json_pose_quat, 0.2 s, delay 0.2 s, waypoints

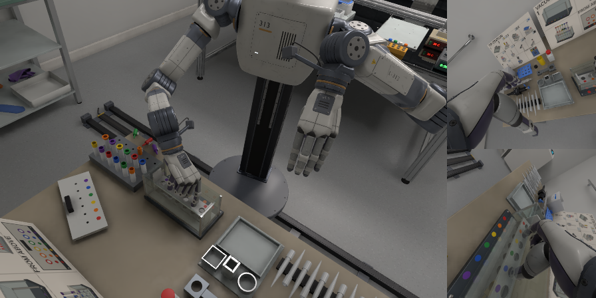R 616 -90 865, 30 -7 -95, 25 97 1, 52, tips 15 0 124, 15 91 126, 6 45 63, -10 43 56, -22 42 51. L 565 174 1131, 0 0 -100, -100 0 0, 96, tips 15 12 123, 21 -106 124, 4 -106 125, -13 -107 122, -28 -104 102. Camera 1085 157 1593, -68 -20 -71, -37 92 9
{"right": {"position": [0.616, -0.090, 0.865], "rotation": [0.155, 0.123, 0.980, -0.016], "gripper": 0.052, "thumb": [0.015, 0.000, 0.124], "index": [0.015, 0.091, 0.126], "middle": [0.006, 0.045, 0.063], "ring": [-0.010, 0.043, 0.056], "little": [-0.022, 0.042, 0.051]}, "left": {"position": [0.565, 0.174, 1.131], "rotation": [0.000, 0.707, -0.707, 0.001], "gripper": 0.096, "thumb": [0.015, 0.012, 0.123], "index": [0.021, -0.106, 0.124], "middle": [0.004, -0.106, 0.125], "ring": [-0.013, -0.107, 0.122], "little": [-0.028, -0.104, 0.102]}}

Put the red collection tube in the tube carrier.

{"right": {"position": [0.616, -0.090, 0.940], "rotation": [0.156, 0.123, 0.980, -0.015], "gripper": 0.053, "middle": [0.006, 0.044, 0.072], "ring": [-0.010, 0.041, 0.060], "little": [-0.022, 0.039, 0.055]}}
